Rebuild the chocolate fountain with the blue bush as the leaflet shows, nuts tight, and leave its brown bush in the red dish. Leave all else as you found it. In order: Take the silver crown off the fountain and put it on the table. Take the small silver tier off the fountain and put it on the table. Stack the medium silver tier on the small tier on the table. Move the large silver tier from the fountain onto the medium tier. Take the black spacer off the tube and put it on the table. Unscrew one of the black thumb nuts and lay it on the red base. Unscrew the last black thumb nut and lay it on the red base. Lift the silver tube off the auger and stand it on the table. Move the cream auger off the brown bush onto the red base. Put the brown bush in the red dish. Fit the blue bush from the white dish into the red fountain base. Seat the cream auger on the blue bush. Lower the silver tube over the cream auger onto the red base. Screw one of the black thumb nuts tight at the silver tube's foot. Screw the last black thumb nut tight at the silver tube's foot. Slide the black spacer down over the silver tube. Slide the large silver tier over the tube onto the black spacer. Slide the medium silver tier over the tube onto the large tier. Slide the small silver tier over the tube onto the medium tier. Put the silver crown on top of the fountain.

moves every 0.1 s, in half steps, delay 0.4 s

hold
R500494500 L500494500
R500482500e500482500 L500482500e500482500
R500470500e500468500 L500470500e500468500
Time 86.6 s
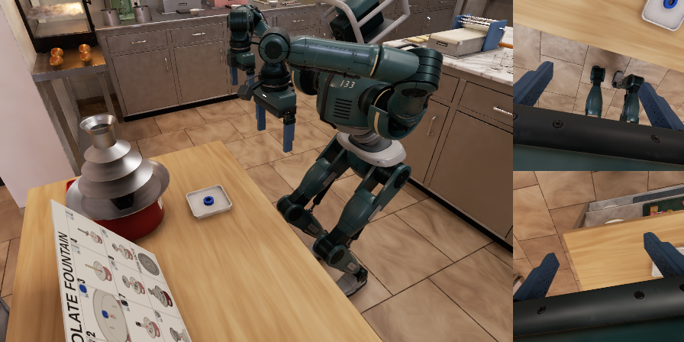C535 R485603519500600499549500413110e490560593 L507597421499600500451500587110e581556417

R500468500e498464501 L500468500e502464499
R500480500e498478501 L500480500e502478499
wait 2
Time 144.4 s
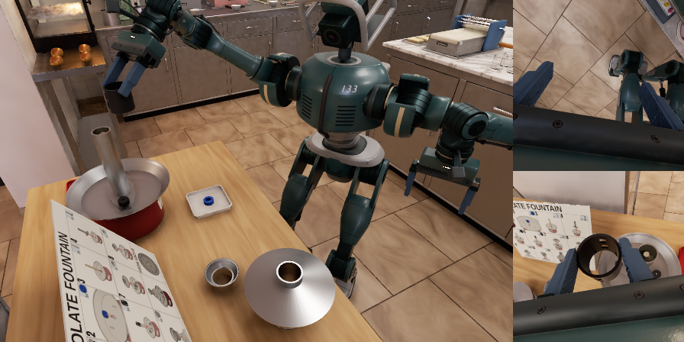C535 R424560415454564439420500561053e452555517 L604631399499600500417499556110e672600420

R545598480499488498500
R537602483500488497500
R534604486502490499500e487526495
R531606488500492500500e489526491
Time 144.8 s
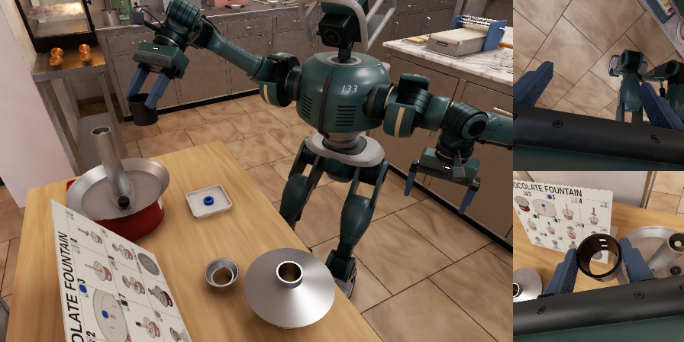C535 R437568410459564435416500554053e452555516 L604631399499600500417499556110e672600420

R527606490500494500500e486530488
R523608491500494500500e486534483
R522608489500494500500e488536479
R520610491e490540475
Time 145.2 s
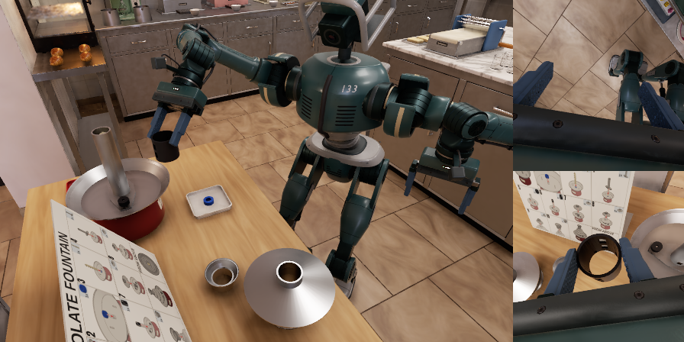C535 R445589406464564432412500547053e448561516 L604631399499600500417499556110e672600420

R519608492500498500500e492542471
R517608493e492546471
R515606494e494550467
R514604495e495552469
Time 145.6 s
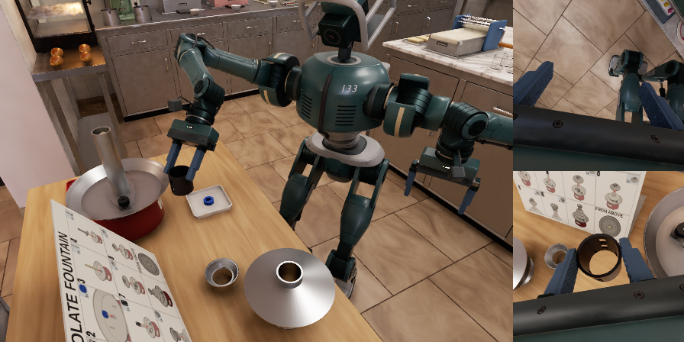C535 R451612403467564431410500543053e445568512 L604631399499600500417499556110e672600420

R511596495e498550472
R508570497
R504544499500502500500
R500526500
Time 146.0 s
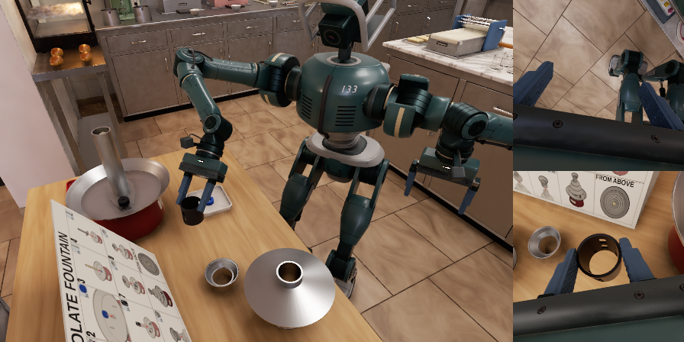C535 R454635402468564431409500542053e444578506 L604631399499600500417499556110e672600420

R500520500
R500512500
hold
hold
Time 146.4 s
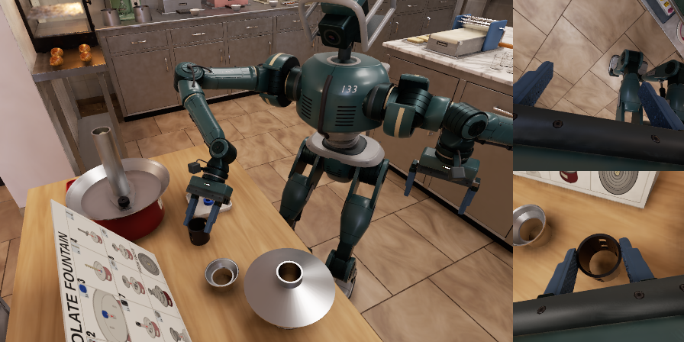C535 R456651401467564431409500542053e443587501 L604631399499600500417499556110e672600420

R500500500500500500523
hold
hold
hold
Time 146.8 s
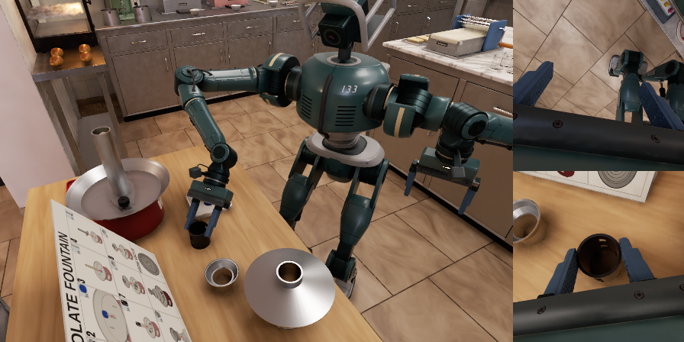C535 R456654401467564431410500543053e443589500 L604631399499600500417499556110e672600420

hold
hold
R506490513
R511478522500502500500
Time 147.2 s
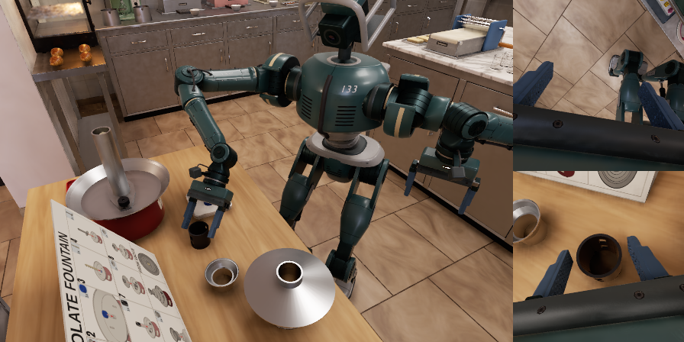C535 R456654401467564431410500543076e443589500 L604631399499600500417499556110e672600420

R507472524502514499500
R499474520502526499500e507480490
R493474515502534499500e512478479
R488470511502540499500e516480471
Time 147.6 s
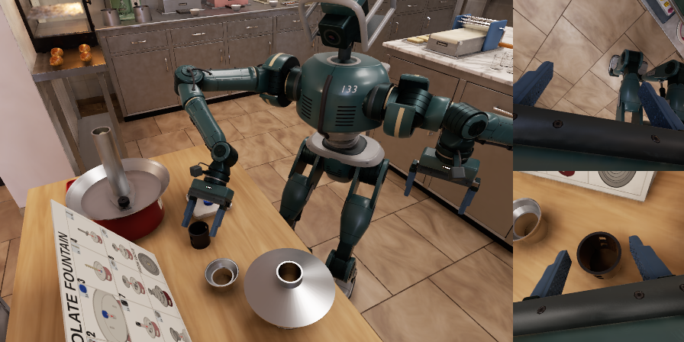C535 R457653402467564431410500543076e443588501 L604631399499600500417499556110e672600420

R484466509503542498500e518480470
R481464511503540498497
R476458512502540499500
R472456512502540499493
